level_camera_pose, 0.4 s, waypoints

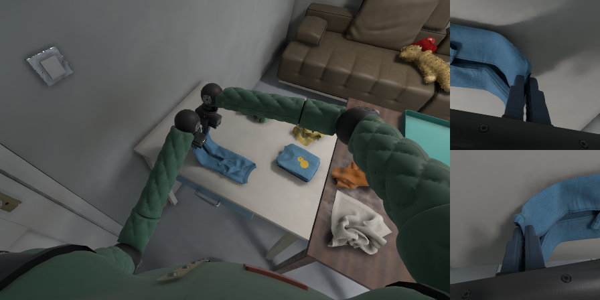R -93 696 611, -21 98 -8, 86 14 -48, 3. L -134 696 535, -2 97 25, -88 -14 46, 5. Base. Head 6 53. Camera 1562, 0 81 59, 100 0 0
R477674403479598492586514452003 L467674384498597525412486546005 B500500500 E500500

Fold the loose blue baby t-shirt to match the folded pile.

R485668398479597492586515451000 L475668379498597525412486546007 E498500
